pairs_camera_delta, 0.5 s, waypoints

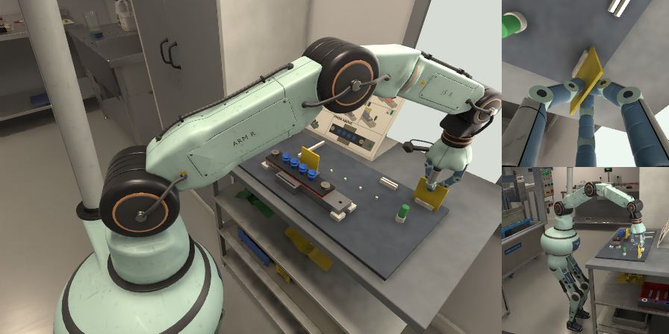R 491 49 746, 11 74 67, 78 -48 41, 0, tips 0 -9 147, 6 5 146, -5 5 146. Base. Camera 597, -2 -79 -62

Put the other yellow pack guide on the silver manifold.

position x=+0 y=-12 z=-10 rotation rx=+0.0 ry=+0.0 rz=-0.1 grip=+7 thumb thumb_x=+0 thumb_y=+18 thumb_z=-10 index index_x=-16 index_y=-13 index_z=-12 middle middle_x=+16 middle_y=-14 middle_z=-13
